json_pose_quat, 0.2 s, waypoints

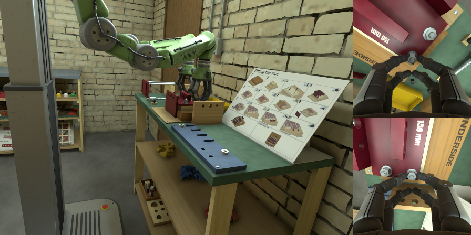R 563 -100 952, -1 0 -100, 99 15 -1, 19, tips 19 -18 147, 18 17 147, -18 8 144, -18 -9 144. L 575 87 951, 1 0 -100, -57 82 -1, 19, tips 18 17 146, 18 -17 147, -18 -9 144, -18 7 144. Base. Camera 92 -975 1153, 37 88 -29, 93 -36 8
{"right": {"position": [0.563, -0.100, 0.952], "rotation": [0.002, -0.653, -0.757, 0.004], "gripper": 0.019, "thumb": [0.019, -0.018, 0.147], "index": [0.018, 0.017, 0.147], "middle": [-0.018, 0.008, 0.144], "ring": [-0.018, -0.009, 0.144]}, "left": {"position": [0.575, 0.087, 0.951], "rotation": [0.003, -0.298, 0.954, -0.003], "gripper": 0.019, "thumb": [0.018, 0.017, 0.146], "index": [0.018, -0.017, 0.147], "middle": [-0.018, -0.009, 0.144], "ring": [-0.018, 0.007, 0.144]}, "base": [0.000, 0.000, 0.000]}

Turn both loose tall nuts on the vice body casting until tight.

{"right": {"position": [0.571, -0.097, 0.953], "rotation": [0.002, -0.447, -0.895, 0.002], "gripper": 0.022, "thumb": [0.019, -0.018, 0.146], "index": [0.018, 0.018, 0.147], "middle": [-0.018, 0.010, 0.144], "ring": [-0.018, -0.012, 0.144]}, "left": {"position": [0.568, 0.093, 0.951], "rotation": [-0.001, -0.524, 0.852, -0.001], "gripper": 0.023, "thumb": [0.018, 0.018, 0.146], "index": [0.018, -0.019, 0.147], "middle": [-0.018, -0.010, 0.144], "ring": [-0.018, 0.009, 0.144]}}
